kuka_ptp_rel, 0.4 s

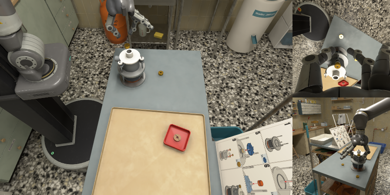R joints -8 0 5 116 -21 75 -20, 460 98 1035, 0 0 -100, 98 22 0, 36, tips 0 -31 176, 30 121 160, 0 29 178, -30 124 157. Torso joints 676. Camera 476 -603 1563, 6 53 -85, 99 -14 -2

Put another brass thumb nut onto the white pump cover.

PTP_REL {A1 -0.48, A2 5.96, A3 0.37, A4 6.60, A5 3.98, A6 -15.05, A7 4.85}
GRIP(36.6)
